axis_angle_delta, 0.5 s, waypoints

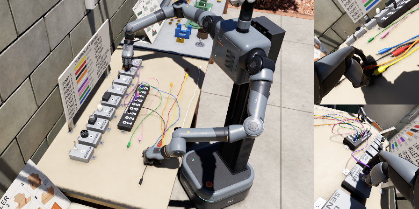R 476 -512 73, 3 6 -100, 56 82 7, 3, tips 17 35 123, 24 55 124, 6 54 124, -14 43 56. L 632 217 1, 8 -13 -99, -77 62 -14, 9, tips 17 -29 107, 26 -65 109, 6 -44 75, -13 -40 66. Base. Camera 1090 1214 1361, -32 -67 -66, -91 41 3

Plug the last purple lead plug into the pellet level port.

right position: -0.1 -0.1 -1.5; gripper: 0.0; thumb: 0.2 2.4 -1.0; index: -0.1 -1.0 -0.4; middle: 0.0 -1.4 -0.8; ring: 0.0 0.0 0.0
left position: 0.0 0.0 -0.2; rotation: 0.99 0.10 -0.06 0.1; gripper: 1.1; thumb: 0.0 0.1 0.1; index: 0.0 0.0 0.0; middle: 0.0 0.0 0.0; ring: 0.0 0.0 0.0
